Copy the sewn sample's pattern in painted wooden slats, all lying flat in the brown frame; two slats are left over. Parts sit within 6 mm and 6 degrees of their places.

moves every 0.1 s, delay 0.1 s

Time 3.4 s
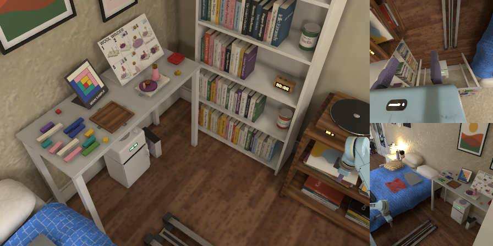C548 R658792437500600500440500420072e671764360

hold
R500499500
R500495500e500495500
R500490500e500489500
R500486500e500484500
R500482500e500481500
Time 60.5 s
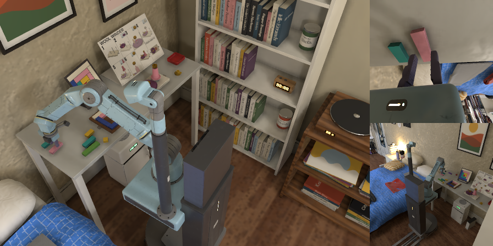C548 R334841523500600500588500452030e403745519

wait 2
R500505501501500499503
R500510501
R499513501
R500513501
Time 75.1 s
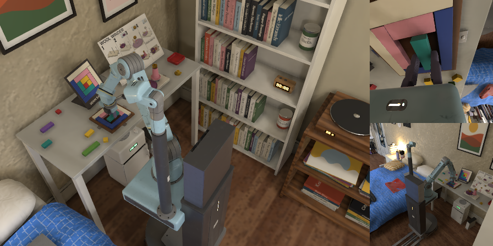C548 R403841575505600507581500441024e442727542

R498505498496500503500
R499507500492500506500
R501508501494500505500
R500507501
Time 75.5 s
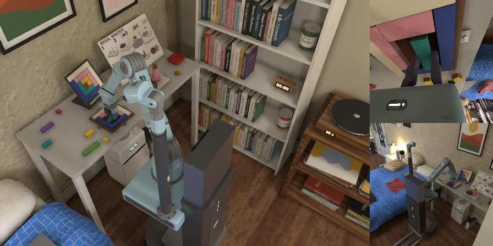C548 R402843575500600501580500441024e444728546

R500505500
hold
hold
hold
R500501500500500500510
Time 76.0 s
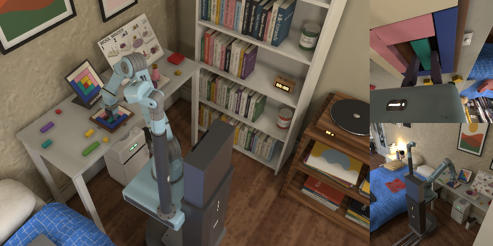C548 R402845575499600500581500441024e445730548

R500500500500500500505
R500500500
hold
hold
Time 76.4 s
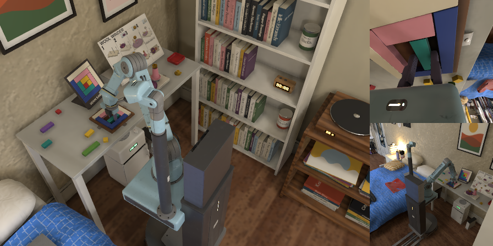C548 R402845575499600500581500441030e445730548

hold
R501499499499500498500
R501496499493500491500e490505501
R500494500487500483500e478512501
R500493499487500483500e476513500
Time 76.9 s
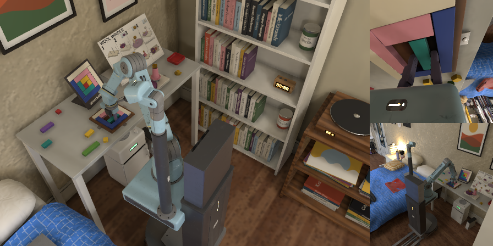C548 R403844574509599493580489441030e440732548

R503496496493500491500e488506498
R507498495e498499497
R509500494
R506500495
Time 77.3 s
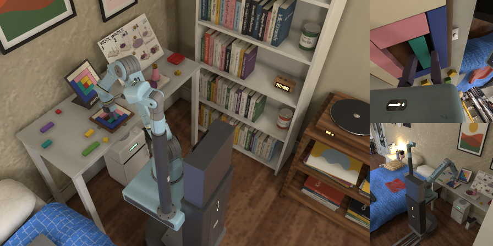C548 R405843573520597484578474443030e438733547

R504500497
hold
R499500500
hold
